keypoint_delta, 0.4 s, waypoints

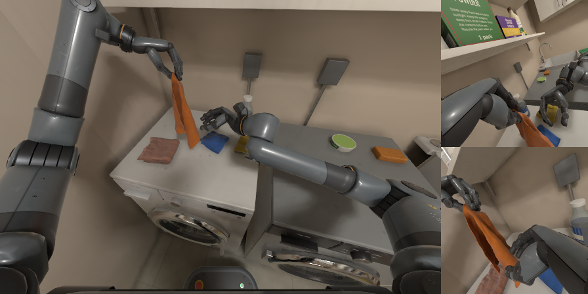R -58 324 433, -90 43 3, 3 0 100, 26, tips 17 26 123, 25 69 125, 6 69 125, -15 69 121. L -143 183 496, 41 91 -8, -82 33 -46, 0, tips 16 -38 124, 24 -52 125, 6 -51 125, -13 -47 121. Base. Head 0 46. Camera 1365, 0 72 70, 100 0 0

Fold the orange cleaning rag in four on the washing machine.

R492508459495493562516493550t500499500i500499500m500499500r500500500 L500500500t505470487i498519491m500509495r499499500 B500500500
